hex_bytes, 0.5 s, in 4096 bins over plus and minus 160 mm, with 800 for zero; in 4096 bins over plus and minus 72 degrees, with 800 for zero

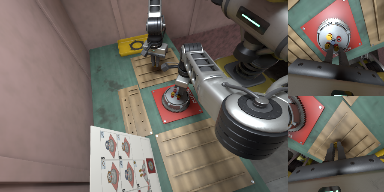R 15 507 531, 0 100 1, -93 0 38, 11. L 127 508 353, 0 100 0, 46 0 89, 18. Base. Camera 599, -8 84 54, 100 9 0

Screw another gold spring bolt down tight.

8EA6F475780880B776FFF7837686FF8008007F379B800800800
